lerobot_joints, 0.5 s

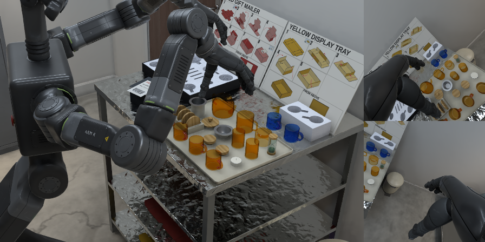R joints 110 63 -58 99 -96 106 -148, 430 -358 414, 0 0 -100, 100 0 0, 96, tips 15 -12 123, 21 106 124, 4 106 125, -13 107 122, -28 104 102. L joints 107 5 -59 77 60 -110 61, 504 -26 395, 0 0 -100, -100 0 0, 96, tips 15 12 123, 24 -105 124, 6 -106 125, -10 -40 66, -21 -39 60. Torso joints 307. Base. Camera -23 -1404 1036, 26 80 -53, 95 -31 0
{"right_j1.pos": 110.5, "right_j2.pos": 63.4, "right_j3.pos": -58.1, "right_j4.pos": 98.7, "right_j5.pos": -96.2, "right_j6.pos": 106.5, "right_j7.pos": -147.9, "right_grip.pos": 100, "right_thumb_x.pos": 14.9, "right_thumb_y.pos": -12.0, "right_thumb_z.pos": 123.1, "right_index_x.pos": 21.1, "right_index_y.pos": 105.6, "right_index_z.pos": 124.2, "right_middle_x.pos": 3.9, "right_middle_y.pos": 106.3, "right_middle_z.pos": 125.3, "right_ring_x.pos": -12.6, "right_ring_y.pos": 106.7, "right_ring_z.pos": 121.6, "right_little_x.pos": -28.2, "right_little_y.pos": 104.4, "right_little_z.pos": 102.2, "left_j1.pos": 106.6, "left_j2.pos": 4.9, "left_j3.pos": -59.5, "left_j4.pos": 77.5, "left_j5.pos": 60.5, "left_j6.pos": -110.5, "left_j7.pos": 61.2, "left_grip.pos": 100, "left_thumb_x.pos": 15.1, "left_thumb_y.pos": 12.3, "left_thumb_z.pos": 123.0, "left_index_x.pos": 23.9, "left_index_y.pos": -105.4, "left_index_z.pos": 124.3, "left_middle_x.pos": 5.9, "left_middle_y.pos": -106.2, "left_middle_z.pos": 125.3, "left_ring_x.pos": -9.9, "left_ring_y.pos": -39.6, "left_ring_z.pos": 65.8, "left_little_x.pos": -21.4, "left_little_y.pos": -38.5, "left_little_z.pos": 60.3, "t1.pos": 307.4, "forward.pos": 0.0, "left.pos": 0.0, "turn_left.pos": 0.0}

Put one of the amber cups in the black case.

{"right_j1.pos": 110.5, "right_j2.pos": 63.4, "right_j3.pos": -58.1, "right_j4.pos": 98.7, "right_j5.pos": -96.2, "right_j6.pos": 106.5, "right_j7.pos": -147.9, "right_grip.pos": 100, "right_thumb_x.pos": 14.9, "right_thumb_y.pos": -12.0, "right_thumb_z.pos": 123.1, "right_index_x.pos": 21.1, "right_index_y.pos": 105.6, "right_index_z.pos": 124.3, "right_middle_x.pos": 3.9, "right_middle_y.pos": 106.3, "right_middle_z.pos": 125.3, "right_ring_x.pos": -12.6, "right_ring_y.pos": 106.7, "right_ring_z.pos": 121.6, "right_little_x.pos": -28.2, "right_little_y.pos": 104.3, "right_little_z.pos": 102.2, "left_j1.pos": 106.6, "left_j2.pos": 4.9, "left_j3.pos": -59.5, "left_j4.pos": 77.5, "left_j5.pos": 60.5, "left_j6.pos": -110.5, "left_j7.pos": 61.2, "left_grip.pos": 100, "left_thumb_x.pos": 15.1, "left_thumb_y.pos": 12.0, "left_thumb_z.pos": 123.1, "left_index_x.pos": 23.5, "left_index_y.pos": -105.5, "left_index_z.pos": 124.3, "left_middle_x.pos": 5.5, "left_middle_y.pos": -106.2, "left_middle_z.pos": 125.3, "left_ring_x.pos": -10.1, "left_ring_y.pos": -39.8, "left_ring_z.pos": 66.4, "left_little_x.pos": -21.1, "left_little_y.pos": -38.5, "left_little_z.pos": 60.6, "t1.pos": 307.4, "forward.pos": 23.9, "left.pos": 19.6, "turn_left.pos": -15.6}
